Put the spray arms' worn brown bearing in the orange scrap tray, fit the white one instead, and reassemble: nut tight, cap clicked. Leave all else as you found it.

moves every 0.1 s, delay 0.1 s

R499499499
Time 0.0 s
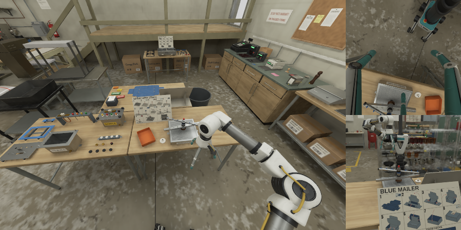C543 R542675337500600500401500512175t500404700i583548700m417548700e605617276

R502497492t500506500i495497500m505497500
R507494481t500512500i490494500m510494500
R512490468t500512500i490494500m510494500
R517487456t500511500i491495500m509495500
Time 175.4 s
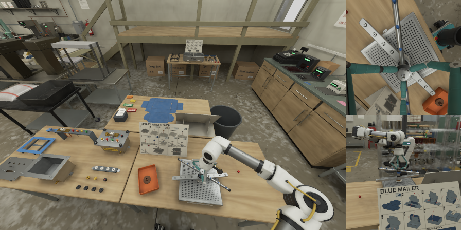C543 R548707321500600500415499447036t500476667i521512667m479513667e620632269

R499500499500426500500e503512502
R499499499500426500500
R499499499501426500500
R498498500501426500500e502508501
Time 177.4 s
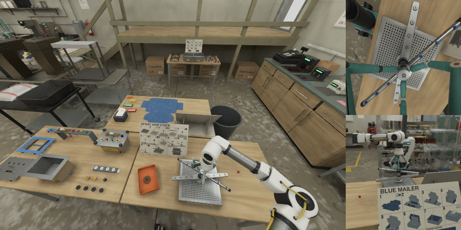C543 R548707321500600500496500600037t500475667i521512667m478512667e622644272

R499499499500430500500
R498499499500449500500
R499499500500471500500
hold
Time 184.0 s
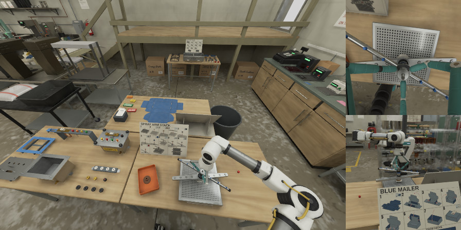C543 R548707321500600500598500479037t500475668i521512667m478512667e621640271

R499498499500428500500
R499499499500429500500
R499499499500429500500e502508500
R499499499500428500500
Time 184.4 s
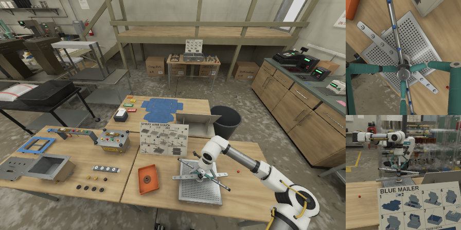C543 R548708321500600500583500555037t500475668i521512667m478512667e621643272

R499499499500432500500
R499499499500450500500
hold
R499499499500488500500
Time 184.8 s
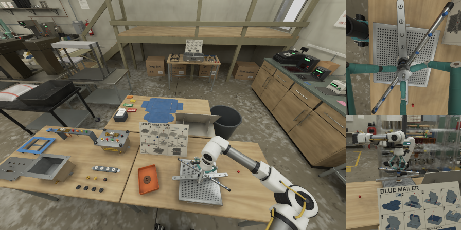C543 R548707321500600500537500593037t500475668i521512667m478512667e622644272

hold
hold
hold
R498498499500501500500t500503500i498499500m503499500
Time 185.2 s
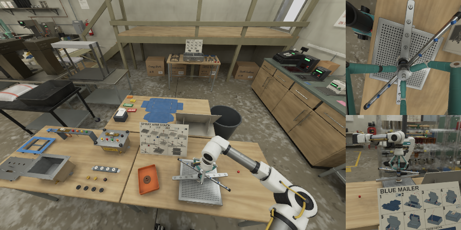C543 R548707321500600500534500594037t500475668i521512667m478512667e622644272

R498498499500503500500t500505500i496497500m504498500
R499498499500507500500t500505500m504498500
R499499499500513500500t500505500i496498500m504497500
R499499499500528500500t500501500i499500500m501500500e501495497
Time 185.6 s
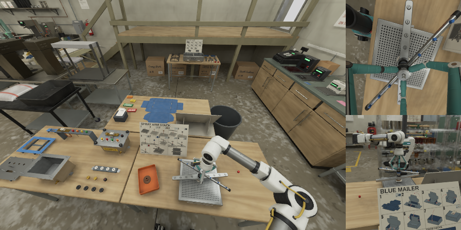C543 R548707321500600500540500592028t500480668i519510668m482511668e622644272

R499499499500543500500t500507496i491495495m508495495
R499499499500554500500t500514491i483491489m516490490
R499499499500558500500t500518488i477488485m521487486
R499498500500560500500t500515490i480490488m518489489
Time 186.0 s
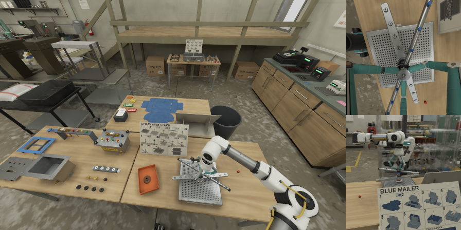C543 R548708321500600500580500560025t500482666i518509666m484510666e622643272

R499498500500561499500t500512493i483492491m514491492e501493497
R499498500500562500500t500514492i481491490m516490490
R499498499500562500500t500516491i480490488m518489489
R500498499500562500500i479489488m519488488
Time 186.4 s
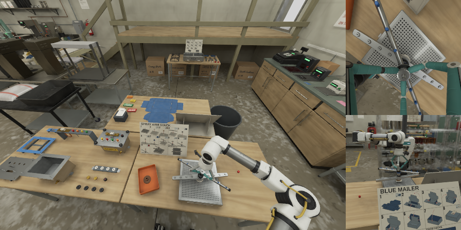C543 R548708321500600500600500496025t500482666i517509666m484510666e621641272

R500498499500562500500t500515492i481490490m517489490
R500498499500562500500t500516491i480489489m518489489e501493497
R500498499500561500500i479489488m520489488
R500498499500561500500
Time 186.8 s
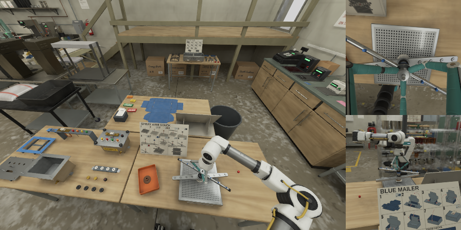C543 R548708321500600499575500434025t500482666i517509666m484510666e621638271

R500498499500559500500
R500498499500549500500
R500498499500536500500i477492487m517485488
R500498498500523500500
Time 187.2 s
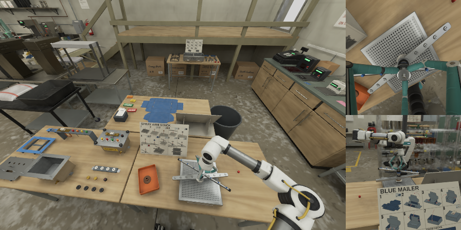C543 R548708321500600499528499404025t500482666i518505666m486514666e621637271

R499498498500514500500i478496489m516482488
R498498498500509500500i478498489m515480488e500497498
R498498498500507500500
R498498498501507499500i477500489m514478488
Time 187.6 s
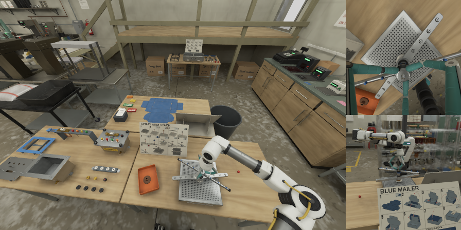C543 R548708321500600499515499401025t500482666i518503666m487515666e621636270

R498498498501507499500
R498498498500507499500
R498498498500507500500i476501489m514477487
R498498498500507500500
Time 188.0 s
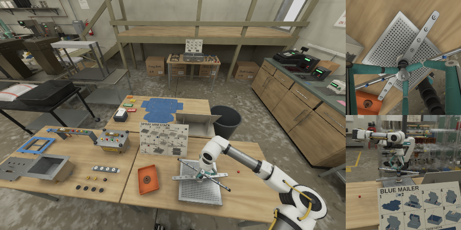C543 R548708321500600499507499400024t500482666i517504666m486514666e621636270

R498498498500506500500i476502489m513476487
R498498498500506500500
R499499499500498500500i476503489m513475486
Ri475503488m518483486
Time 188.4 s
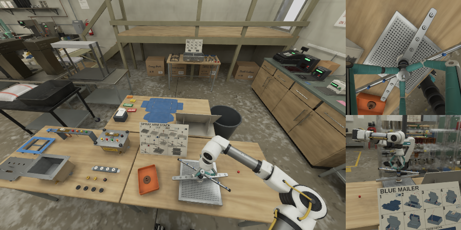C543 R548708321499600499505499400024t500482665i517504666m481508666e621636270

hold
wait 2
R499499499i475503488m520483486
hold
hold
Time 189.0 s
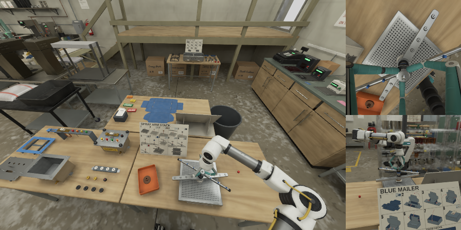C543 R548708321499600499507499400024t500484665i516506666m480508666e621636270

Rt500513493i475503489m521483486
R499499499500500500500
hold
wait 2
Rt500509496i482501493m516488491
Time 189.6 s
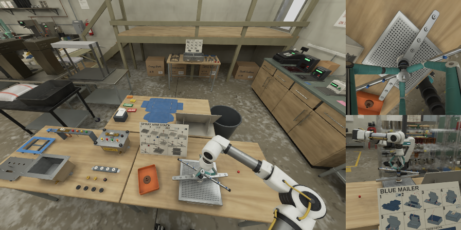C543 R548708322499600499508499400025t500483665i517506666m480509667e621636270

Rt500503499i494500499m505496499
Rt500499500i500500501m500500501
Rt500499500i500501500m499500500
Rt500498499i501502499
Rt500498499i501502499m499500499
Rt500494500i506505500m496503500
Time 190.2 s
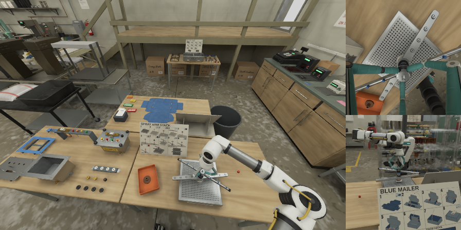C543 R549708321499600499507499400029t500481665i519507666m478510667e621636270

Rt500492502i507507501m494505500
Ri505505501m497504500
Rm501501500
R498495499t500499501i500501500m502500500
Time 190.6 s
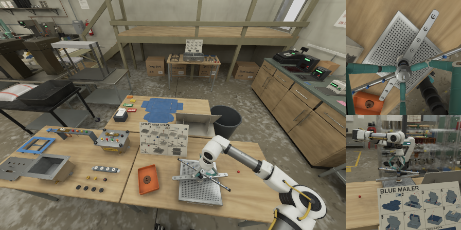C543 R549708322499600499507499400045t500473667i525513667m473514667e621636270

R498482498501501499500
R498467497
R498451497
R498444497
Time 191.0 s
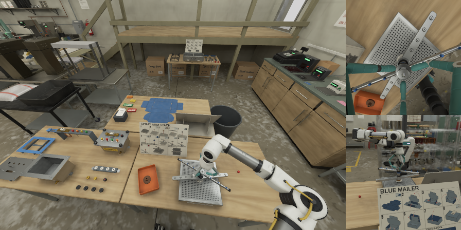C543 R548700321500600500506500400044t500472668i525514667m475514667e620633270

R498447498501500499500
R498456499e495482496
R498472499
R499485499
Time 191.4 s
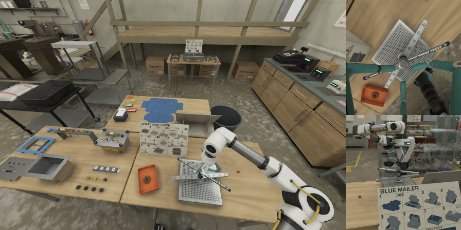C543 R548686321500600501506501400044t500472668i525514667m475514667e618627269

hold
hold
hold
hold
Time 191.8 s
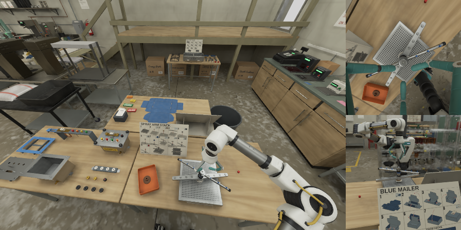C543 R548684321501600500506500400044t500472668i525514667m475514667e618626268

Rt500496505i503502505m498502505
Rt500480519i516509519m485509519
Rt500456529i537521530m463521530
Rt500444523i546527524m454526524
Rt500463511i537522511m463522511
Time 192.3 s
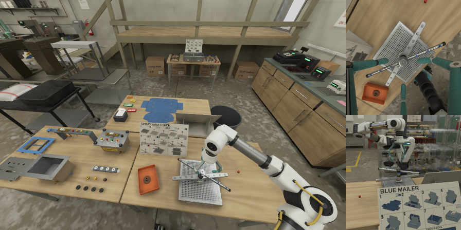C543 R548684321501600500506500400136t500424698i564537698m436537698e618626268

Rt500481501i519511501m480512501
Rt500493499
hold
Rt500501500i499500500m500499500
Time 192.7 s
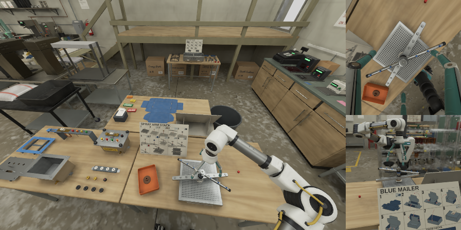C543 R548684321501600500506500400175t500404699i583548699m417548699e618626268

R508499501t500507500i494497500m505497500
R523500504t500512500i490494500m510494500
R542500508t500512500i490494500m510494500
R557501510t500512500i490494500m510494500
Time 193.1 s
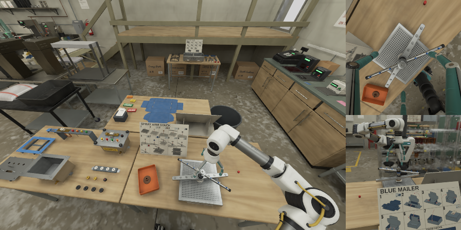C543 R555684322501600500506500400155t500417699i572542700m427542700e621628266

R565502512t500512500i490494500m510494500e525514471
R569502512t500512500i490494500m510495500
R570502512t500512500i490494500m510495500
R570501513t500512500i490494500m510494500
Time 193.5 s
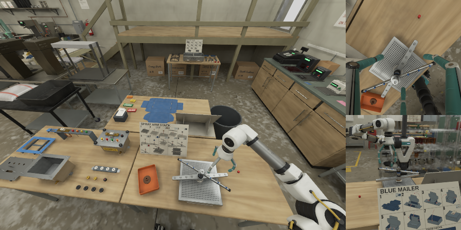C543 R579685327500600500506500400120t500435699i558533700m441534700e628633258

R571502513t500512500i490494500m510494500
R571502513t500512500i490494500m510494500
R571504512t500512500i490494500m510494500
R570506512t500512500i490494500m510494500e508509488
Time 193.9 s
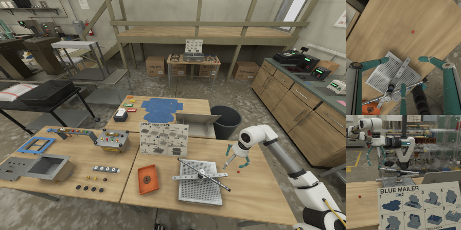C543 R599686332500600500506500400093t500449699i546526700m453527700e632637252

R568513512t500512500i490494500m510494500e506508492
R565522512t500512500i489494500m510494500
R557534510t500512500i489494500m510494500
R549546508t500512500i489494500m511494500
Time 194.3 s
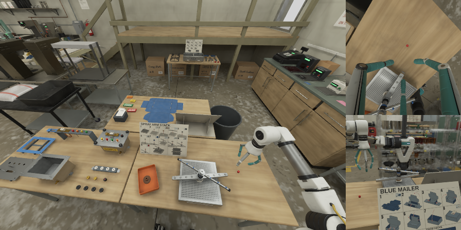C543 R622695336500600500506500400058t500468700i531518700m467519700e634640250

R537556506t500512500i489494500m511494500
R525563504t500505500i490494500m511494500
R514568502t500504500i495497500m505497500
R507570500i497498500m504497500e504522499
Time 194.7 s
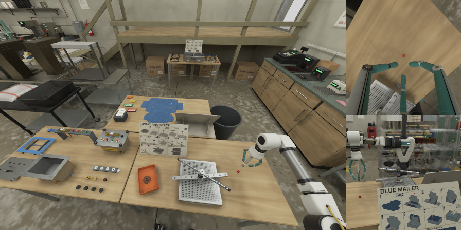C543 R630712338500600500506500400036t500476700i521512700m478513700e636647249

R502564499t500509498i491495497m509495497
R499553498t500501500i499500500m502499500
R498537498t500498501
R499521498t500496501
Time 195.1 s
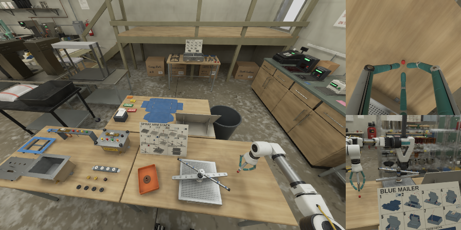C543 R631732338501600500506500400029t500479699i518511699m482511699e636653249

R499508499
hold
hold
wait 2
R499507499
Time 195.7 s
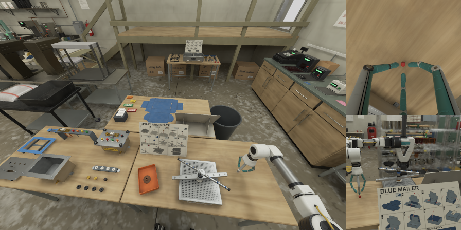C543 R631734339501600500506500400032t500478700i519511700m481511700e637654249

R498516499
R499521498
R499521498
R499517499
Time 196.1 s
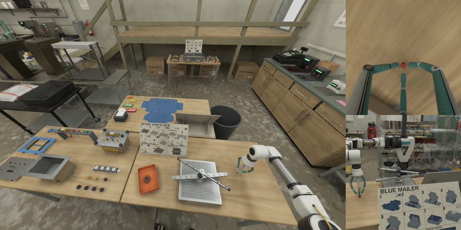C543 R631739338501600500506500400032t500478700i519511700m481511700e637656249

R499514499
hold
R498503499
R498500499
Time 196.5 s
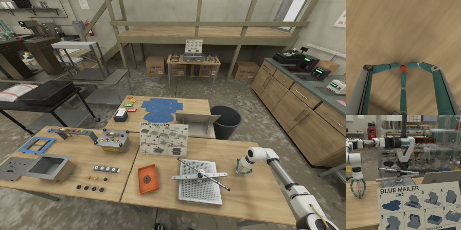C543 R631744338501600500506500400032t500478700i519511700m481511700e637657249

hold
hold
Rt500505500i496497500m504498500
hold
Rt500505500i496497500m504497500
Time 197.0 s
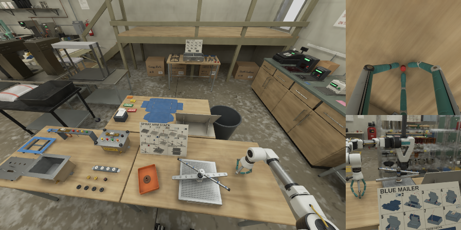C543 R631744339501600500506500400025t500482699i516509700m484510699e637658250

Rt500505500i496498500m504497500
Rt500505500i496498500m504498500
Rt500505500i496498500m504498500
Rt500505500i496498500m504498500
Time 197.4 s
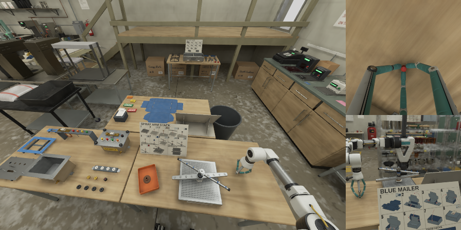C543 R631744339501600500506500400014t500488700i513507700m488507699e637658250

Rt500505500i496497500m504498500
Rt500503499i496497499m504498499
Rt500507496i489494495m510494495
Rt500512494i483490492m516490492
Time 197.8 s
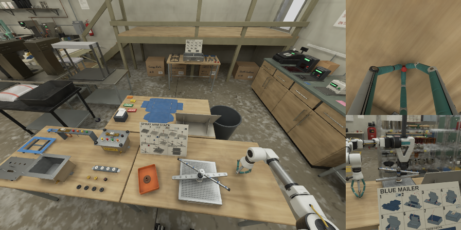C543 R631744339501600500506500400012t500490699i511507700m489507699e637657250

Rt500513494i482490492m517490492
Rt500513496i483490493
Rt500512496
hold
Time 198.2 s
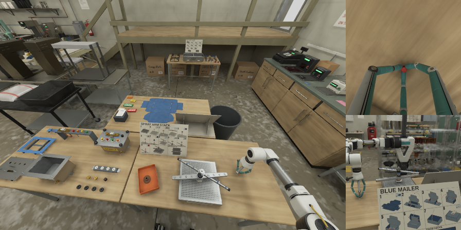C543 R631744339501600500506500400010t500490698i511506699m489506699e637658249

Rm516490493
hold
hold
R499484499500500501500
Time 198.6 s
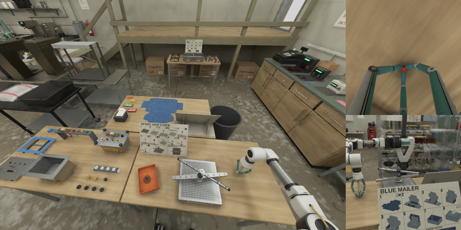C543 R631744339501600500506500400010t500490698i511506699m489506699e637658249

R499468499
R499448499
R499436499
R498428499e497476503
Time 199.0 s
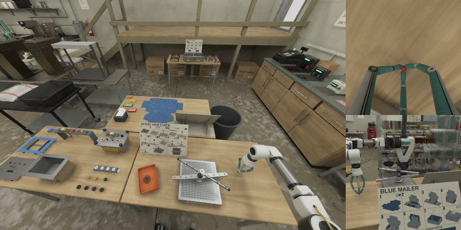C543 R631728339500600501506501400010t500490698i511506699m489506699e637654248

R498425499
R493423498
R488425496
R476429495
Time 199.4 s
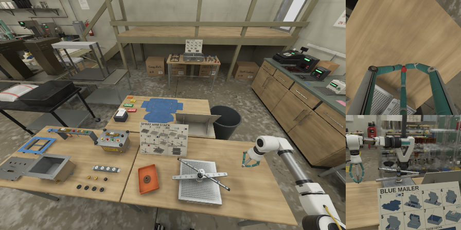C543 R630708339500600501506501400010t500490698i511506699m489506699e636646249

R465435493
R451446490
R440458488e492482508
R432472486m517491493
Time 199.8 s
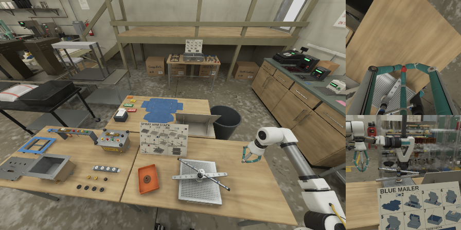C543 R616689336500600501506501400010t500490698i511506699m489506699e633640251

R428483485
R426491484499500500500
R425495484
R425498484e489490516
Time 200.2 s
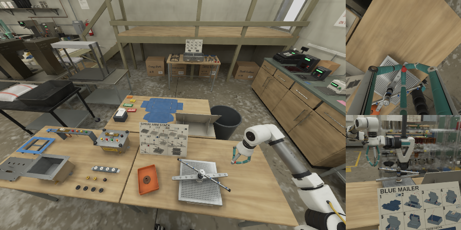C543 R593684330501600501506501400010t500490698i511506699m490506699e631635253

R425499485
R424499484
R424499484
R425500485
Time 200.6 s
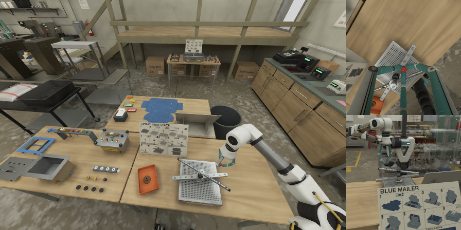C543 R567685325501600500506500400010t500490698i511506699m490506699e626631260

R428501485
R442509488e483494521
R460516491
R478515494
